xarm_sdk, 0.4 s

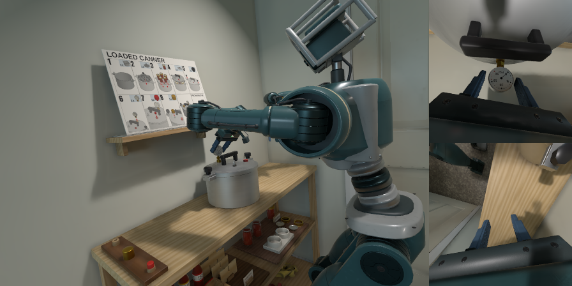R 397 -270 234, -1 0 -100, 87 50 -1, 46. L 540 27 230, 66 10 -74, 3 99 16, 62. Base. Camera -151 789 397, 68 -73 -13, -74 -67 -12
right.set_servo_cartesian([396.7, -270.5, 234.3, -179.2, -0.3, 119.9])
right.set_gripper_position(352)
left.set_servo_cartesian([540.2, 27.3, 229.9, 167.9, 40.6, 170.1])
left.set_gripper_position(482)
base.move(0.0, 0.0, 0.0)

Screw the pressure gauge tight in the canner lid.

right.set_servo_cartesian([396.9, -270.6, 234.4, -179.2, -0.3, 119.9])
left.set_servo_cartesian([510.9, 42.0, 240.8, 174.2, 40.6, 175.3])
base.move(-0.1, 0.0, 0.0)
